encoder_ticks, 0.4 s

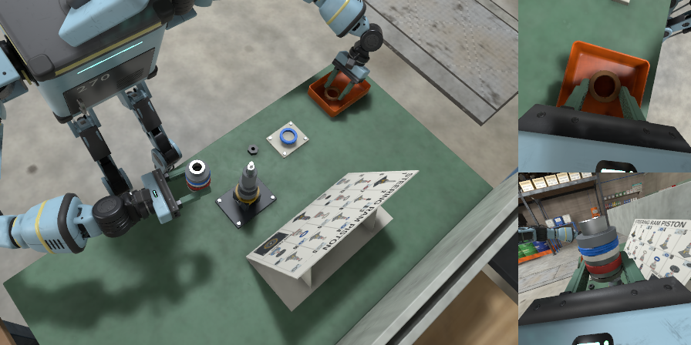R joints 83 41 -66 108 135 -21 116, 507 9 1078, 18 98 0, 98 -18 -1, 53. L joints 94 78 -98 54 131 -79 59, 399 619 834, 4 -50 -87, -100 -7 -1, 55. Torso joints 434. Camera 877 -201 1989, -30 33 -90, 61 78 8
2991,2510,1292,3273,3586,1811,3363,53,3120,2934,936,2665,3541,1145,2721,55,434

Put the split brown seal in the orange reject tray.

2990,2510,1294,3274,3586,1811,3363,44,3097,2922,936,2648,3555,1160,2704,47,434
